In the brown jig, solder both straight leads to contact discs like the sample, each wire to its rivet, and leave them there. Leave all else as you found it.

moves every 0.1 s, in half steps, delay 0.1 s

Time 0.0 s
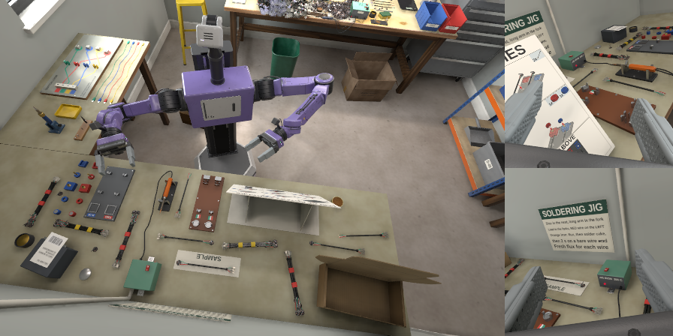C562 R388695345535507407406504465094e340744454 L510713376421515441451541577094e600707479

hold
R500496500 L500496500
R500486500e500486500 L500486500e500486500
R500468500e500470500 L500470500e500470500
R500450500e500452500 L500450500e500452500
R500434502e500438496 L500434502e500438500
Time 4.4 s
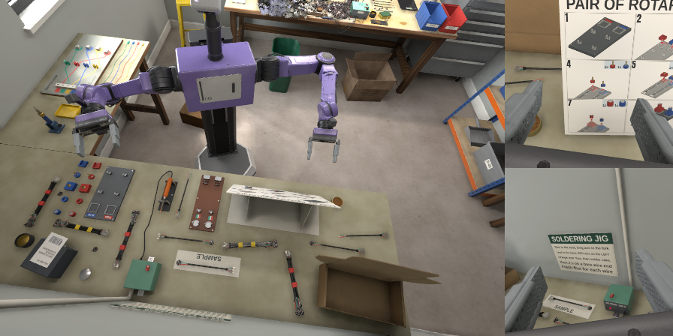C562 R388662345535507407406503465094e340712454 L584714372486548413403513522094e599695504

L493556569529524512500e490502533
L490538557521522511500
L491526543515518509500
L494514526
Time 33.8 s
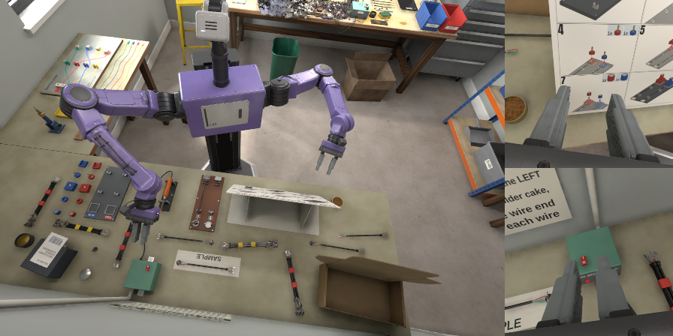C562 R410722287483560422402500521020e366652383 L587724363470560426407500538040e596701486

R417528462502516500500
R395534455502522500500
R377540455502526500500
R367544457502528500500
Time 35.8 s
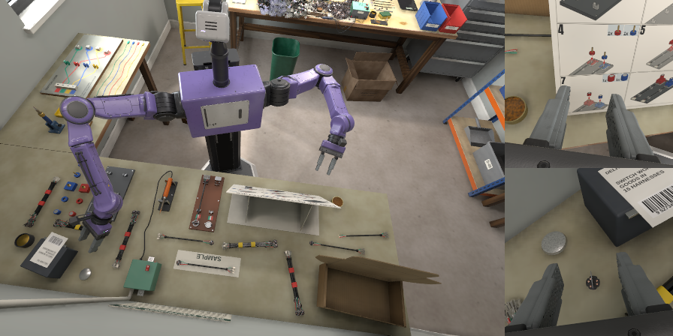C562 R349752290450563441424500565058e358665385 L587725363470560426407500538040e596701486

R497516492
R493534486500500500462
R489552483
R489560485
R491554489
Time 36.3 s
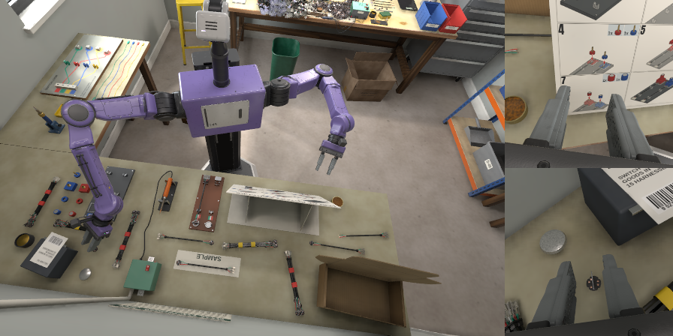C562 R348756288449563441424500565020e358670382 L587725363470560426407500538040e596701486

R496544494
R498528498
hold
hold
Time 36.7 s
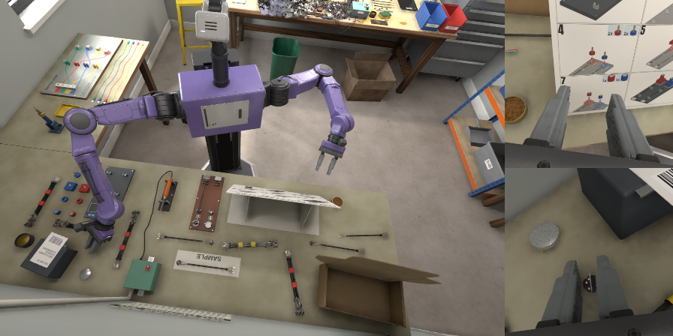C562 R347763287449563441424500565020e358673380 L587725363470560426407500538040e596701486

hold
hold
R500500500500500500480
hold
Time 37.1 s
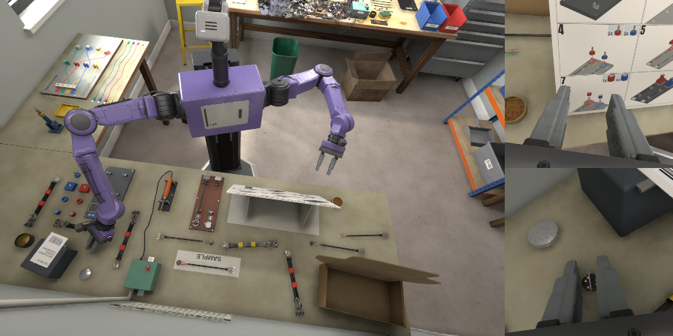C562 R347763287450563441424500565019e357674380 L587725363470560426407500538040e596701486

hold
hold
R500496500
R500484500
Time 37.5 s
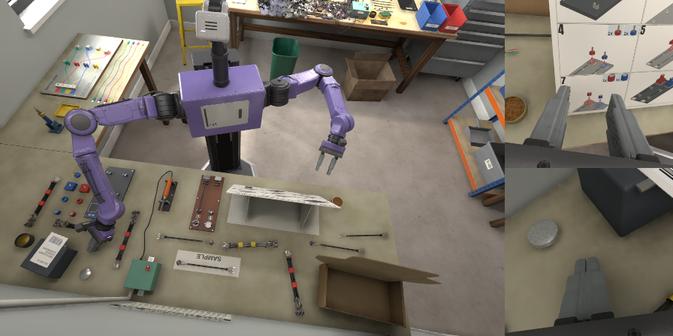C562 R347763287449563441424500565000e358674380 L587725363470560426407500538040e596701486

R502468498
R509448491500494500500
R523430480500486500500
R543418463500474500500
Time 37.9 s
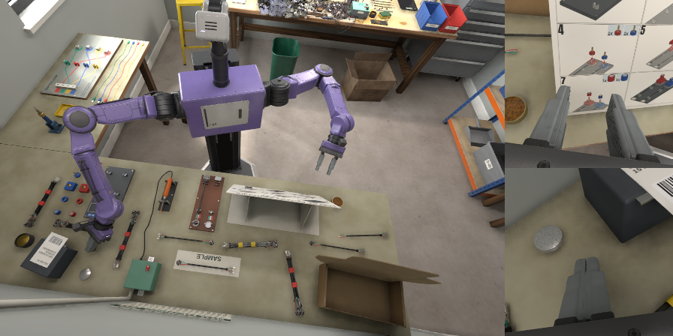C562 R348757286451563440423500563000e357671382 L587725363470560426407500538040e596701486

R562408445500464500500
R579404432500454500500
R589404426500450500500e526450494
R597402425500446500500
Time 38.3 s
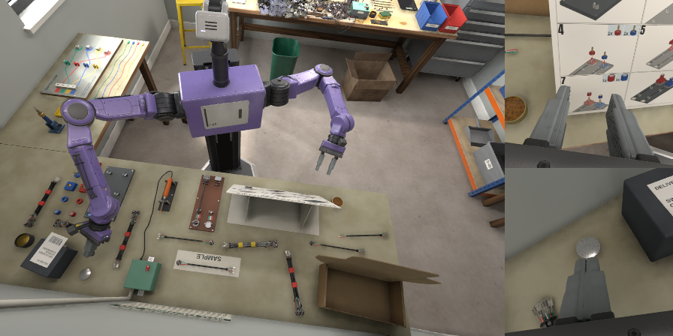C562 R358744277464563431411500547000e359664383 L587725363470560426407500538040e596701486

R601404429500444500500
R606408434500444500500
R612412440498444500500
R617418448498444500500
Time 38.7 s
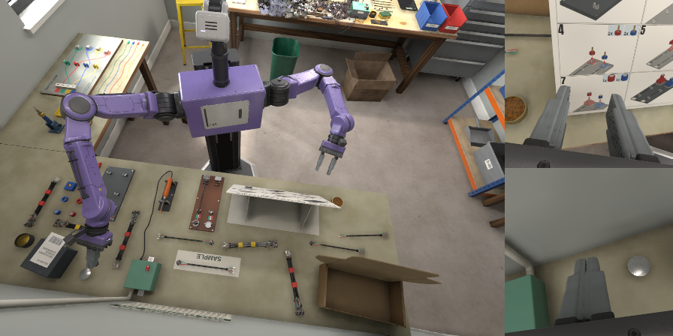C562 R373730267484563424402500520000e365656381 L587725363470560426407500538040e596701486

R623426455498444500500
R628436469500444500500
R635446482500444498500
R640460500500444498500
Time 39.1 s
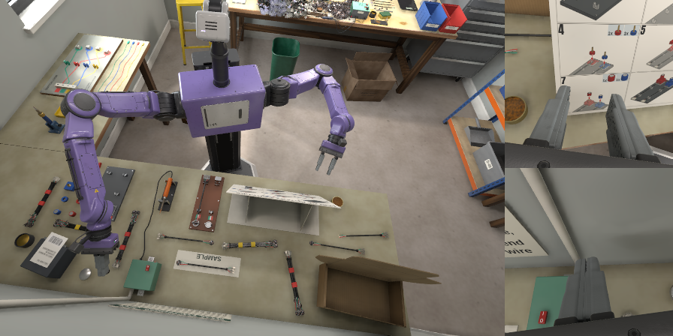C562 R392720261506563423400499491000e371651378 L587725363470560426407500538040e596701486

R641474516500444498500
R643492536500444498500
R642506550500444500500
R639520566500444500500
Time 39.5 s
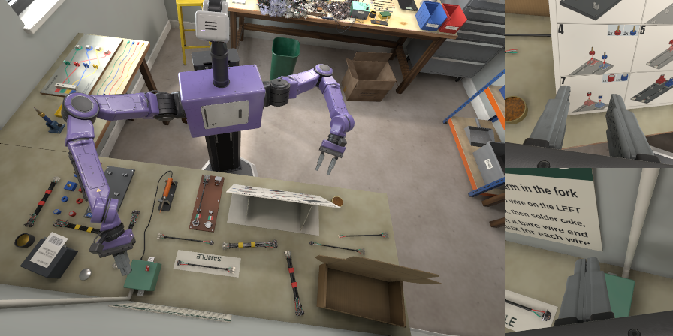C562 R413717264528563428407500464000e367656378 L587725363470560426407500538040e596701486

R634530577500444500500
R624540585500444498500
R617546590500444498500
R607552593502444498500
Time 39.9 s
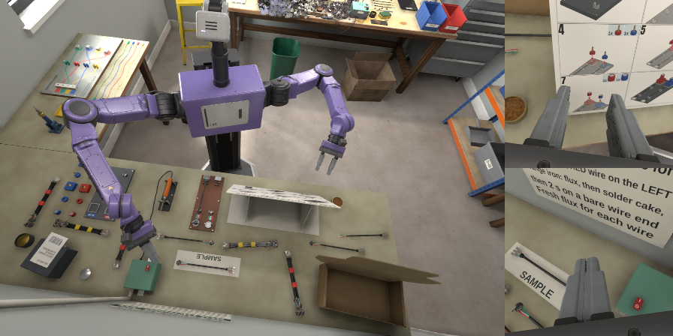C562 R432722276547563438421499439000e363663377 L587725363470560426407500538040e596701486

R599554595502444500500
R593556596502444500500
R587556598500442500500
R583556598500442498500
